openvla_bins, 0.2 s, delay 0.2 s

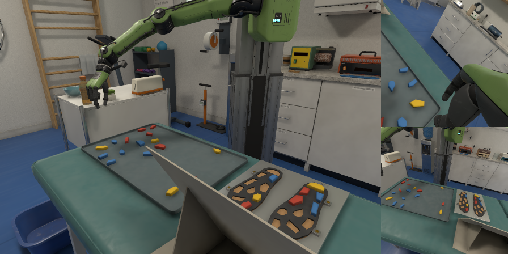R -386 -99 1003, 1 93 36, -37 34 -87, 17, tips 15 24 124, 15 69 126, 6 44 75, -10 40 66. Base. Camera 452, -2 -93 -36

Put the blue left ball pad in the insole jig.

128 136 131 128 128 128 47 128 128 128 128 128 128 128 128 128 128 128 128 128 128 128
